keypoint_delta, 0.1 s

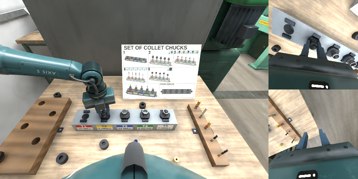R 479 338 169, 1 100 0, 97 -1 -25, 39. L -132 417 286, 0 100 -1, 97 0 26, 24. Base. Head 0 44. Camera 507, 0 69 72, 100 0 0

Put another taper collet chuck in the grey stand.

R493496500 L500500500513500503487500497 B500500500
